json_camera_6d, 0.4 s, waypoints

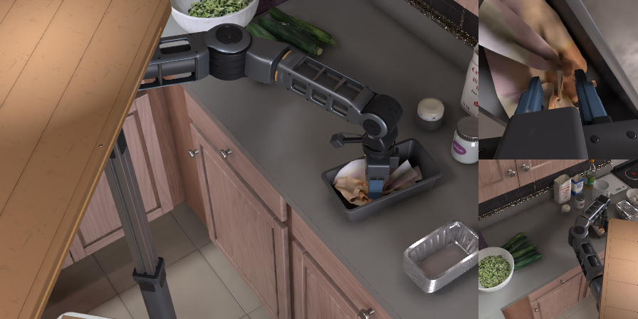R 305 58 1690, 7 66 75, -8 75 -65, 41. Camera 1370, -7 -66 -75
{"arm": {"position": [0.305, 0.058, 1.690], "rotation": [0.994, 0.013, -0.107, -0.080, 0.753, -0.653], "gripper": 0.041}}

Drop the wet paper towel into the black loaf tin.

{"arm": {"position": [0.303, 0.036, 1.663], "rotation": [0.995, 0.016, -0.103, -0.080, 0.753, -0.654], "gripper": 0.050}}
